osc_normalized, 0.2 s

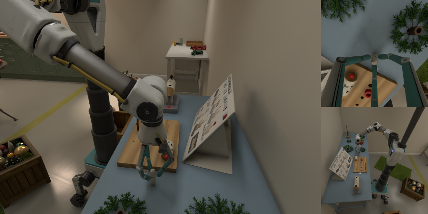R 499 -429 38, -1 0 -100, -99 -16 1, 26, tips 0 -19 200, 17 10 200, -17 10 200. Base. Camera 649 -829 511, -26 85 -46, 95 30 1

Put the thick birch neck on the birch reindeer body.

[0.000, 0.000, 0.000, 0.000, 0.000, 0.000, 0.80, 0.000, 0.019, 0.000, -0.013, -0.008, 0.000, 0.011, -0.006, 0.000, 0.000, 0.000, 0.000]
